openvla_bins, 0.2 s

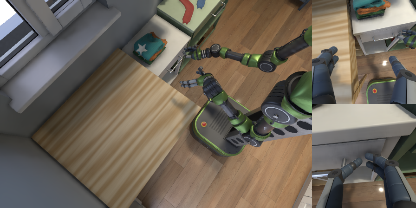R 225 -402 1471, -67 -37 64, 63 -74 23, 6, tips 0 -13 145, 12 10 146, -12 11 147. L 207 -156 1154, -55 -19 81, 74 -55 38, 122, tips 0 70 145, 12 -69 146, -12 -69 146. Base. Camera 1918, 3 -28 -96

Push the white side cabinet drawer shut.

128 128 128 128 128 128 21 128 128 128 128 129 129 128 128 128 127 128 128 128 128 128 248 128 128 128 128 128 128 128 128 128 128 128 128
